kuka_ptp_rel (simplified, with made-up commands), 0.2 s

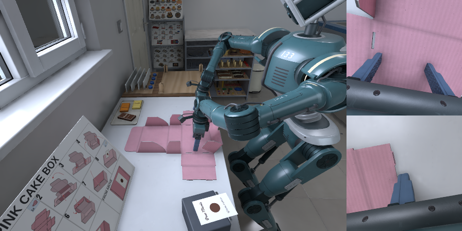R joints 84 62 -115 120 -128 60 -107, 411 -265 15, 31 -2 -95, -3 -100 1, 0. L joints 81 22 -106 98 -110 71 -101, 437 47 16, 14 -1 -99, -5 -100 0, 85. Torso joints 343. Base. Camera 511 783 641, 3 -84 -54, -100 -1 -4

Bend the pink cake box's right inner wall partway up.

R: PTP_REL {A1 -0.26, A2 -0.83, A3 0.18, A4 -0.04, A5 -0.24, A6 0.34, A7 0.82}
R: GRIP(0.2)
L: GRIP(85.2)
